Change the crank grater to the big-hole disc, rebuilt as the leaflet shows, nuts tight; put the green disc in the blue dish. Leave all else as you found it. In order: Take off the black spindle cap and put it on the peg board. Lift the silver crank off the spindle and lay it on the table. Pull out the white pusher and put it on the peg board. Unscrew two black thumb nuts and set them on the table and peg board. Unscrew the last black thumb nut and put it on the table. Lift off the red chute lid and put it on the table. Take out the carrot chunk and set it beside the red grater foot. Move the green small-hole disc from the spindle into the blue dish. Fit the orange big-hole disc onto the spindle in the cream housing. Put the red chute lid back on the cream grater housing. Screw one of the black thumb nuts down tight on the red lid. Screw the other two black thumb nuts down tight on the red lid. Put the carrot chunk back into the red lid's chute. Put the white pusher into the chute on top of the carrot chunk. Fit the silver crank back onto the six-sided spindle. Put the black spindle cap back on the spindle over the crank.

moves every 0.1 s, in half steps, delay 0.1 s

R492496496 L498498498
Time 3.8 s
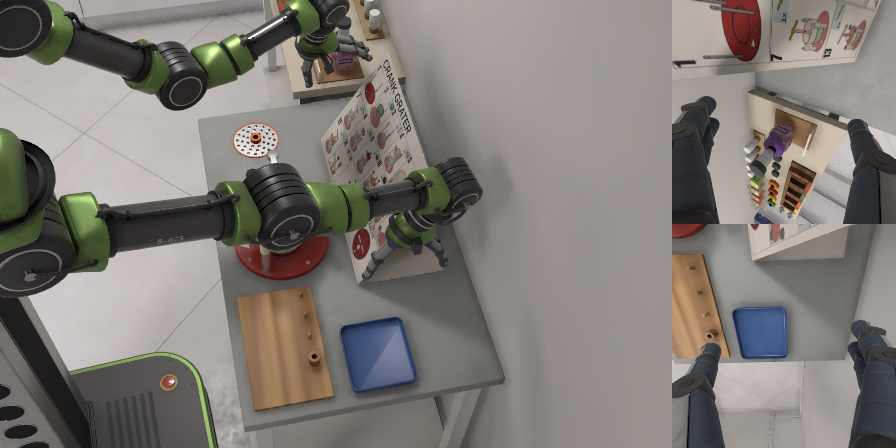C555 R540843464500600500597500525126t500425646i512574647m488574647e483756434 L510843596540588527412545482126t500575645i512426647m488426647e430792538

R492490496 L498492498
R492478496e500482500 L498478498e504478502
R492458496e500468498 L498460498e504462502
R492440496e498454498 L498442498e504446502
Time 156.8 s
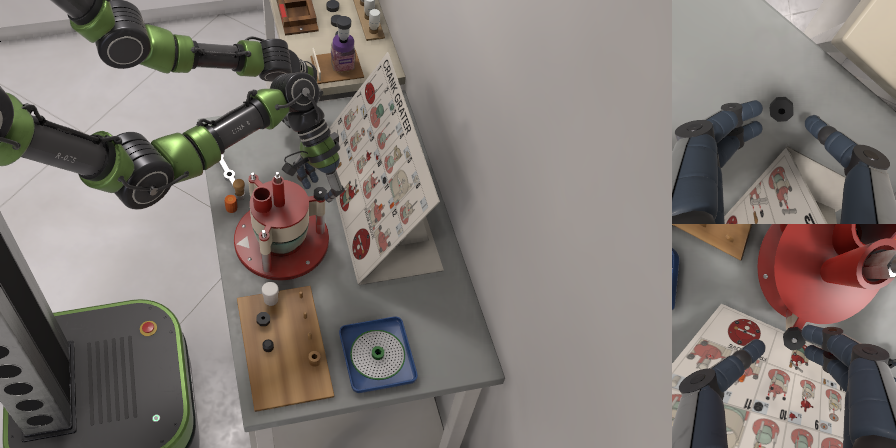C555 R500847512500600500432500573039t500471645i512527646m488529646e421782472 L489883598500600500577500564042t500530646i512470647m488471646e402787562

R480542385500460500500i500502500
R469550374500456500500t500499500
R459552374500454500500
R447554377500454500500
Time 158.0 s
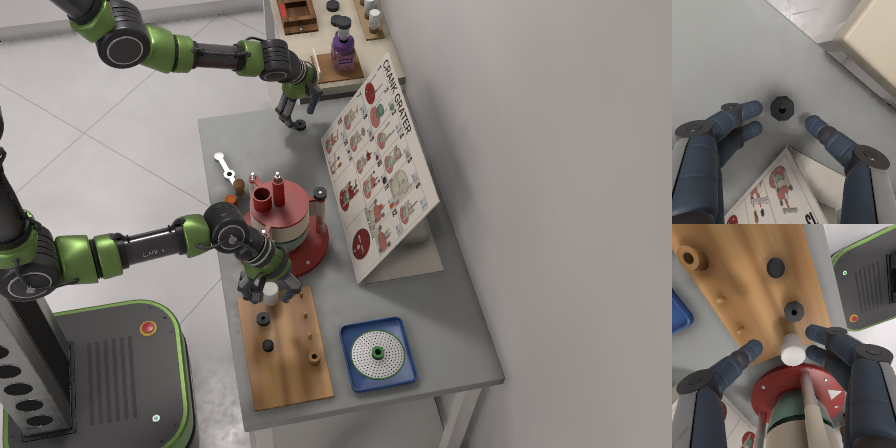C555 R473873463500600500401500512043t500470645i512529646m488529646e377798438 L489883598500600500577500564042t500530646i512470647m488471646e402787562

R485554489
R492532496
R496514498
hold
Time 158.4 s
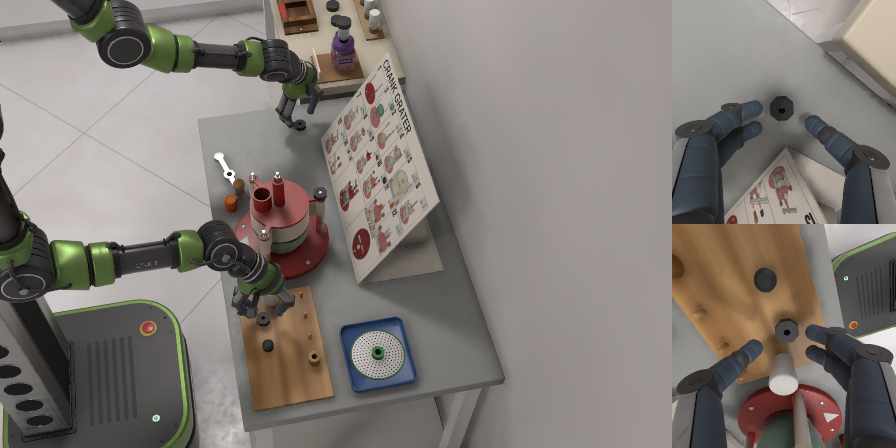C555 R471881461500600500400500510043t500470645i512529646m488529646e375798437 L489883598500600500577500564042t500530646i512470647m488471646e403787562

hold
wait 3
R500500500
R500500502
hold
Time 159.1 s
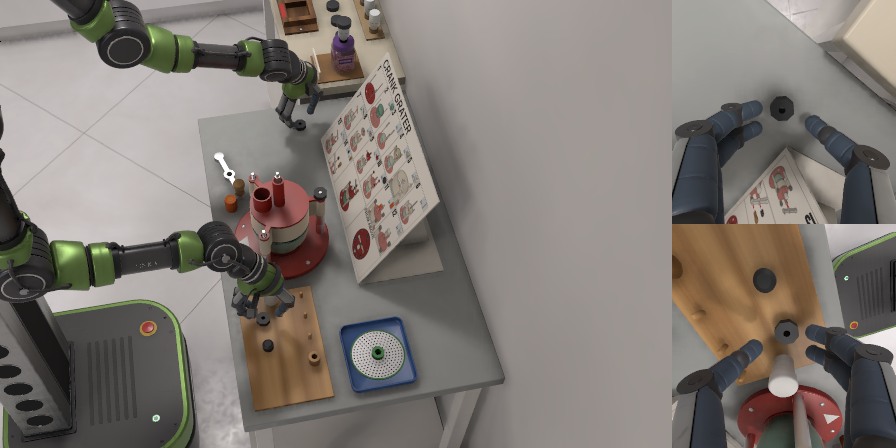C555 R471881461500600500400500510043t500470645i512529646m488529646e375798437 L489883598500600500577500564042t500530646i512470647m488471646e403787562

hold
hold
R496512498 L498512500
R496524496 L496524500
R494534496 L496534500
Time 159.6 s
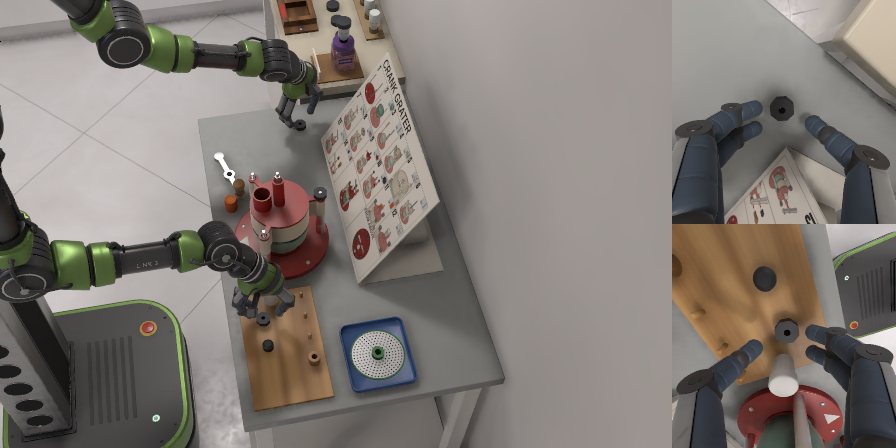C555 R471882462500600500400500510043t500470645i512529646m488529646e375798437 L489884598500600500577500564042t500530646i512470647m488471646e403787562

R496534498t500504500i500496500m500496500 L498534500t500495500i500504500m500504500
R498526498t500511500i500488500m500489500 L498526500t500488500i500512500m500511500
R500516500t500511500m500489500 L498516498m500511500
Rt500503500i500498500m500498500 Lt500496499i500503500m500503500
